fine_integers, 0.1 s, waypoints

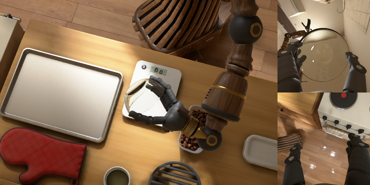R 694 -253 205, 15 41 -90, 94 -35 0, 126, tips 0 -75 145, 23 74 147, 0 74 147, -23 74 147. L 505 542 243, 50 -84 21, 75 54 38, 126, tips 0 72 144, 23 -66 147, 0 -74 146, -23 -60 147. Camera 683 844 1424, -14 -26 -96, -87 49 -1
69392,-25278,20487,-23276,-16188,-5292,12610,0,-7530,14509,2303,7362,14674,0,7362,14674,-2303,7362,14674,50502,54180,24277,9081,10454,-5375,12610,0,7210,14439,2303,-6630,14685,0,-7366,14586,-2303,-5987,14687

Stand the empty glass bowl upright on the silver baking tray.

69279,-25278,20505,-23272,-16183,-5300,12610,0,-7528,14510,2303,7360,14675,0,7360,14675,-2303,7360,14675,54401,49064,26214,11149,9344,-4617,11383,0,3652,14941,2303,-4767,15018,0,-5734,15109,-2303,-4208,14822
